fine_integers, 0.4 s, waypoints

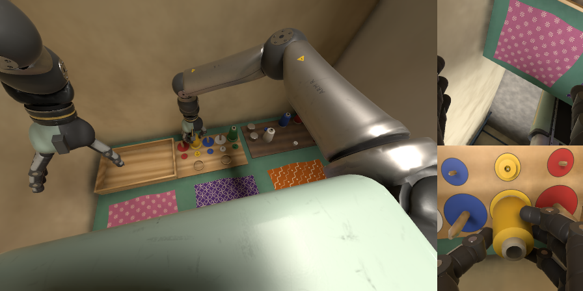R 536 20 881, 1 4 -100, -1 100 4, 36, tips 0 -25 145, 23 19 145, 0 29 147, -23 16 144. L 314 289 1148, -31 29 -91, 25 -89 -37, 126, tips 0 76 145, 23 -74 147, 0 -74 147, -23 -74 147. Base. Head -12 60. Camera 118 -13 1491, 49 -10 -87, -21 -98 0
53578,1965,88062,-131,31271,582,3567,0,-2480,14496,2303,1881,14488,0,2857,14715,-2303,1606,14442,31415,28876,114784,-27359,-4325,3732,12610,0,7573,14487,2303,-7403,14656,0,-7403,14656,-2303,-7404,14656,0,0,0,-2090,10457

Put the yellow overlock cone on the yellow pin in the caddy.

53554,1993,87745,-133,31272,577,2109,0,-1178,14041,2303,1502,14406,0,1131,14299,-2303,1521,14478,31419,28868,114784,-27352,-4325,3729,12610,0,7573,14486,2303,-7403,14656,0,-7403,14656,-2303,-7404,14656,-1,1,0,-2085,10449
